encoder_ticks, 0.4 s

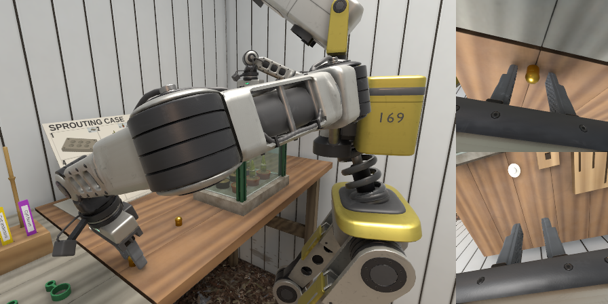R joints 96 84 -71 105 -83 114 -47, 350 -431 1062, 0 0 -100, 94 -34 0, 29. L joints 79 64 -99 89 -74 70 -91, 425 312 818, -12 -32 -94, 94 -34 0, 42. Torso joints 387. Base. Camera 86 687 1156, 31 -92 -25, -95 -31 -2
3139,2999,1240,3245,1109,3345,1512,29,2944,2775,925,3057,1211,2846,1013,42,387,0,0,2048

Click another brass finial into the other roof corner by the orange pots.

3139,2999,1240,3245,1109,3345,1512,29,2944,2775,925,3057,1211,2846,1013,9,387,0,0,2048
